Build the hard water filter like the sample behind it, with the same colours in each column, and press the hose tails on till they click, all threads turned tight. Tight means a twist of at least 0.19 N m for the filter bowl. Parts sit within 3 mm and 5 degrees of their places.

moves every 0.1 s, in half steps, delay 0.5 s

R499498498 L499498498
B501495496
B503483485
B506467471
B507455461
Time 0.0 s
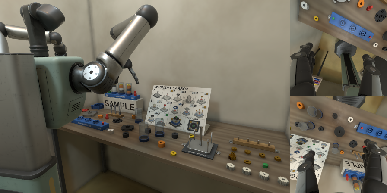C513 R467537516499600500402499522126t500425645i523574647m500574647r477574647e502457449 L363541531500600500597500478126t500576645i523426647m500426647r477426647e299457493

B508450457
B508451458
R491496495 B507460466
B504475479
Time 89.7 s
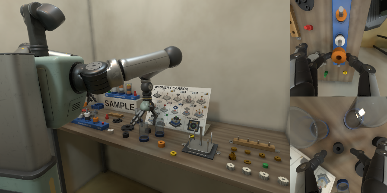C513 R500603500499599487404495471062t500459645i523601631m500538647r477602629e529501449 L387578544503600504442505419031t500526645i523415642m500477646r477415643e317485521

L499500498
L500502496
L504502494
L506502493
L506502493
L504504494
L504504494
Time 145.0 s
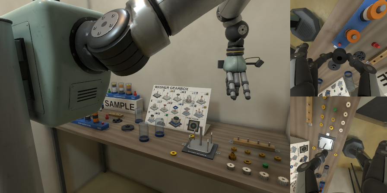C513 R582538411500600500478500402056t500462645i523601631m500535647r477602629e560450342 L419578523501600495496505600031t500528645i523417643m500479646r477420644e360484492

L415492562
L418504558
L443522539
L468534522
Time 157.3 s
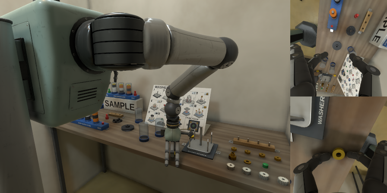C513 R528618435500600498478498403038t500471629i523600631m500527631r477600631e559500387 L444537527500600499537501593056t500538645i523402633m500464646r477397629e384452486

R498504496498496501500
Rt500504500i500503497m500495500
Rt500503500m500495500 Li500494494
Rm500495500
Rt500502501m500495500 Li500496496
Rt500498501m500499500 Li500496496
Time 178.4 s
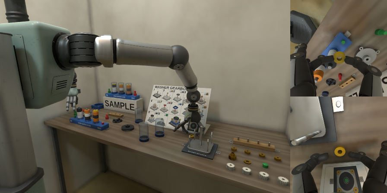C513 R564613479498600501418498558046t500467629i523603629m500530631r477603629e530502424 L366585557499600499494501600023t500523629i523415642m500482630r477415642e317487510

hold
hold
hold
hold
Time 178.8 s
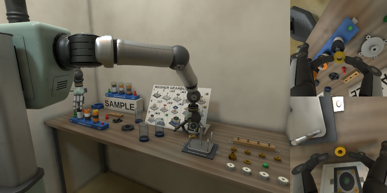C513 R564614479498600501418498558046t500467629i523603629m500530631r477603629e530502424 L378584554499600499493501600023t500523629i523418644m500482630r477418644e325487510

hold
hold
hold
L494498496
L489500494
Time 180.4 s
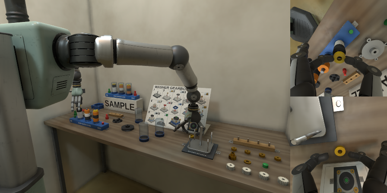C513 R564613479498600501418498558046t500467629i523603629m500530631r477603629e530502424 L374585553500600499494501600023t500523629i523418644m500482630r477418644e321488510

L497506497
L497506497
L497508497
hold
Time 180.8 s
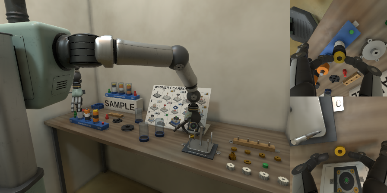C513 R564613479498600501418498558046t500467629i523603629m500530631r477603629e530502424 L374587553500600499494501600023t500523629i523418644m500482630r477418644e321489510

L497498497
hold
hold
hold
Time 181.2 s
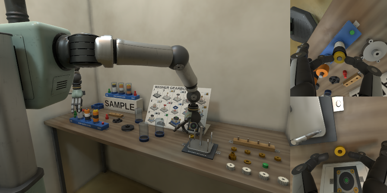C513 R564613479498600501418498557046t500467629i523603629m500530631r477603629e530502424 L374589552500600499494501600023t500523629i523418644m500482630r477418644e321490510

hold
hold
hold
L499498498500498500500t500497499m500505498
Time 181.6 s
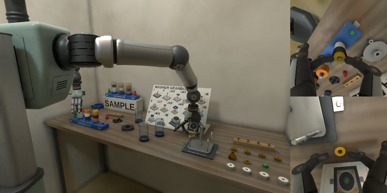C513 R564613479498600501418498558046t500467629i523603629m500530631r477603629e530502424 L374589552500600499494501600023t500523629i523418644m500482630r477418644e321490510

Lt500499500m500502500
Lt500501500m500499500
hold
Lt500501500
Lt500501500m500499500
Lt500504500m500497500
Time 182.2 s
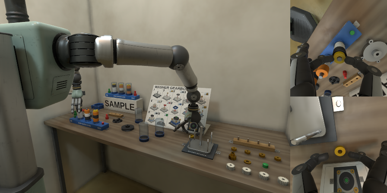C513 R564613479498600501418498557046t500467629i523603629m500530631r477603629e530502424 L374589552500600499493501600023t500523629i523418644m500482630r477418644e321490510

Lt500508501i500492495m500491500r500492495
Lt500510500i500488493m500487499r500488493
Lt500508501i500488492m500490500r500488492
Lt500504500i500489492r500489492
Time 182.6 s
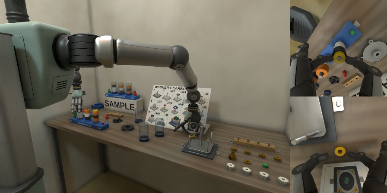C513 R564613479498600501418498558046t500467629i523603629m500530631r477603629e530502424 L374589552500600499493501600026t500524629i523418644m500481631r477418644e321490510

Rm500498500 Lt500501500i500491493r500491493
R496500502t500503500m500497500 Li500492494r500492494
R496504502
R496506502m500499500 Lr500498498
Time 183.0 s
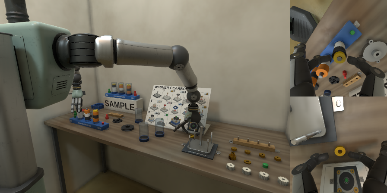C513 R564613479498600501418498558046t500467629i523603629m500530631r477603629e530502424 L374589552500600499493501600043t500532629i523410639m500471630r477410639e321490510

R496508502t500502500m500499500 Li500498498r500498498
R496508502
R496506502 Lr500497497
R496506500
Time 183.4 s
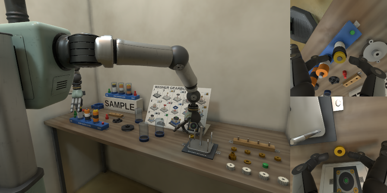C513 R564614480498600501418498557043t500468629i523603629m500529631r477603629e530502425 L374589552500600499493501600048t500534629i523399631m500468631r477399631e321490510

R497508499 Li500497497
R499508498
R497508499
R497496499
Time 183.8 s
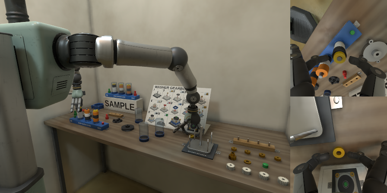C513 R564616480498600501418498558040t500470629i523603629m500528631r477603629e530503426 L374589552500600499493501600048t500534629i523399631m500468631r477400631e321490510

hold
hold
hold
hold
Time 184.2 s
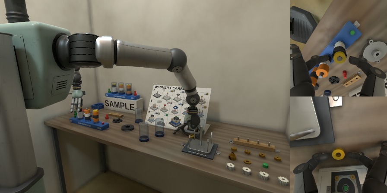C513 R564618480498600501418498558039t500470629i523603629m500527630r477603629e529505427 L374589552500600499493501600048t500534629i523399631m500468631r477400631e321490510

hold
R497500497500498500500t500502500m500499500
R497502497t500505500m500495500
R497502497500498500500
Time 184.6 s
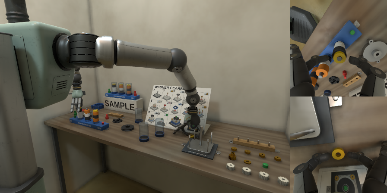C513 R564618481498600501418498558039t500470629i523603629m500527630r477603629e529505427 L374589552500600499493501600048t500534629i523399631m500468631r477400631e321490510

R498502496500496500500
Rt500503500m500496500
Rm500496501
Rt500503501m500496501
Rt500503501m500496501
R497498499t500504501m500495501 L497494499
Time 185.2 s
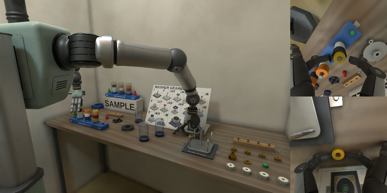C513 R564618481498600501417498556033t500473629i523603629m500524630r477603629e529505427 L374589552500600499493501600048t500534629i523399631m500468631r477400631e321490510

R497476499t500500499i500499501m500498499r500499501 L497476497
R497446499t500502498i500496503m500495497r500497503 L488458498500498500500
R497414497t500503497i500494505m500493495r500494505 L455454502500488500500e471462493
R492394497500498500500i500494505m500494497r500493506 L421462503500478500500e447466488
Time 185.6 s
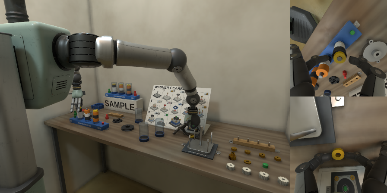C513 R564618480498600501417498555027t500476628i523603629m500520630r477603629e529505428 L374589552500600499493501600048t500534629i523399631m500468631r477400631e322490510

R482390503500492500500t500505499i500494505m500493498r500493505 L401476502502474499500e432480483
R468394511500488500500i500494505r500494505 L396488505500474500500
R444414521498486501500t500505499i500493505r500493505 L396492507500472500500
R423438528498486501500i500493504m500493497r500493504 L400492505500472500500
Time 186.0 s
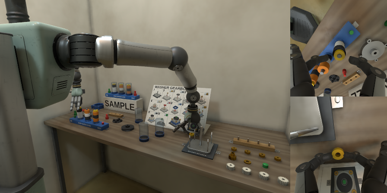C513 R564613481498600501417498555025t500476629i523602630m500519630r477602630e530502425 L374584553499600499492501600048t500534629i523399631m500468631r477400631e320487510

R408464534498486501500i500493504 L400492505500474500500
R401482537500486500500i500493504r500495503e494490526 L399492503500474500500
R394492538500486500500i500493504r500493504e492488534 L398494504501472502500
R394496538500486500500i500493504r500493504e491488541 L402494504503474501500
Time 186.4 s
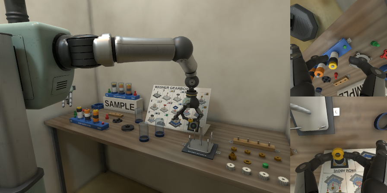C513 R561590482499600502414498551023t500477629i523595636m500518630r477594636e532493417 L354579553500600499474501597048t500534629i523399631m500468631r477400631e305482506

R395498540500486500500i500493503r500496502e484484555 L420494501500478500500
R395498540501486502500e481480558 L442494501500484500500
R401496537501486502500r500498501 L471498499
R396496537501486502500 L491496499
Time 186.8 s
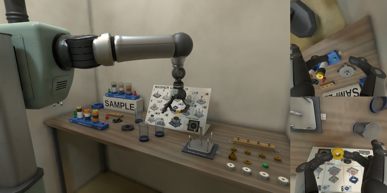C513 R542581489499600501409499541023t500477629i523586641m500518630r477587641e532491418 L333577555500600499455501589048t500534629i523399631m500468631r477400631e291482500

R396498537501486502500e471486566
R398498536500486500500e462476575
R399496538500486500500e459484573
R398496536501486502500e453496574
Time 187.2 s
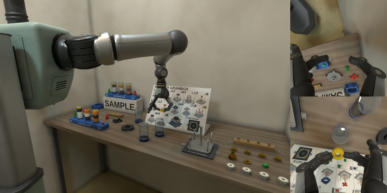C513 R519581497499600501405499531023t500477629i523578645m500518630r477581644e529487428 L316577556500600499441501581048t500534629i523399631m500468631r477400631e282483495

R400496535501486502500e450496571
R399496538501484502500e445496571 L501498497
R399496538500486500500e437496572
R396496537500486500500
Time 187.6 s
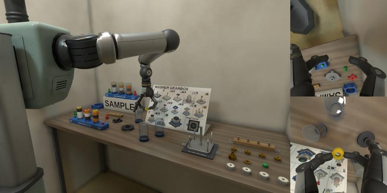C513 R496580506499600500402499521023t500477629i523577645m500518630r477579645e523483442 L315576556500600500440500580048t500534629i523399631m500468631r477400631e282482495

R398496536501486502500
R401496537501486502500
R398498536503486501500
R400498535503486501500e410488553
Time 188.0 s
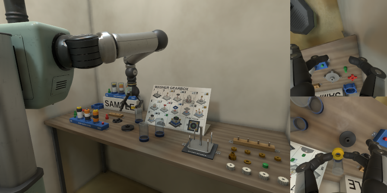C513 R474580515499600500400499509023t500477629i523577645m500518630r477579645e513482457 L314576556500600500440500580048t500534629i523399631m500468631r477400631e282482495

R400496535500486500500e397476550
R401494537500486500500
R398494536501486502500
R402496535503486501500
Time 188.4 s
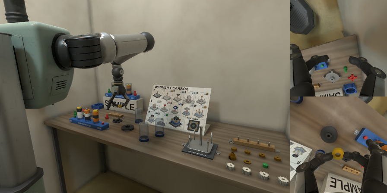C513 R451579523498600499400498499023t500477629i523577645m500518630r477579645e497482471 L314576556500600500440500580048t500534629i523399631m500468631r477400631e282482495

R403496537502486499500
R402498535500486500500
R398500536501484502500
R406506535503486501500
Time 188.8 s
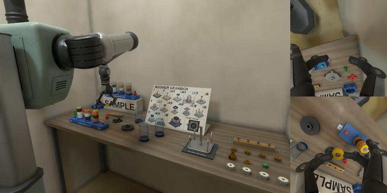C513 R428579532499600499401498488023t500477629i523577645m500518630r477579645e476480482 L314576556500600500440500580048t500534629i523399631m500468631r477400631e282483495

R428518526503488501500
R456522514503492501500
R481514506
hold
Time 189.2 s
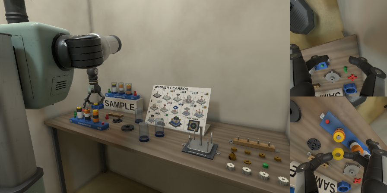C513 R405579540499600499403498477023t500477629i523577645m500518630r477579645e452482488 L314576556500600500440500580048t500534629i523399631m500468631r477400631e282483495

hold
hold
hold
hold
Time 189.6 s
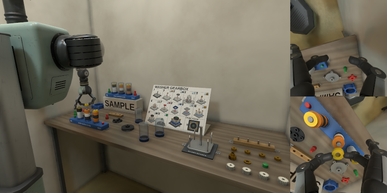C513 R389582547498600499405498468023t500477629i523577645m500518630r477579645e430489487 L314577556500600500440500580048t500534629i523399631m500468631r477400631e282483495

R504498494
R505500491 L503496497
R506500493 L505496496
hold
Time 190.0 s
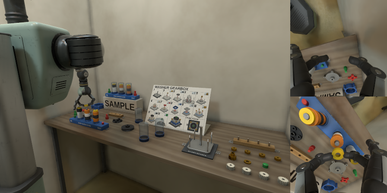C513 R388583547498600500405498468023t500477629i523577645m500518630r477579645e429489487 L315576556500600500440500580048t500534629i523399631m500468631r477400631e282482495

hold
R502498495
hold
hold
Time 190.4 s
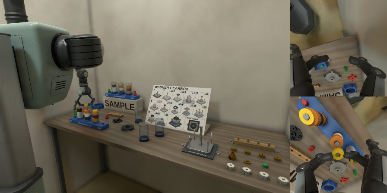C513 R388583547498600500405498468023t500477629i523577645m500518630r477579645e430489487 L314576556500600500440500580048t500534629i523399631m500468631r477400631e282482495

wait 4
R503498492
R506500489
R507502486
R505502487
R504502488
R504502488
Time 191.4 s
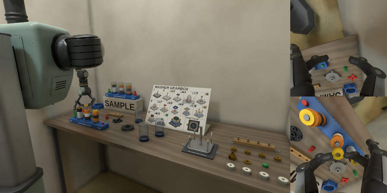C513 R388583547498600500405498468023t500477629i523577645m500518630r477579645e430489487 L315576556500600500440500580048t500534629i523399631m500468631r477400631e282482495

R505502487
R505502487
R504504490
R503506492
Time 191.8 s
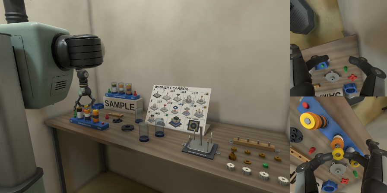C513 R389584545498600500405498468023t500477629i523577645m500518630r477579645e433489487 L315576556500600500440500580048t500534629i523399631m500468631r477400631e282482495

R502506495
R502506499
R502508499
R502508495
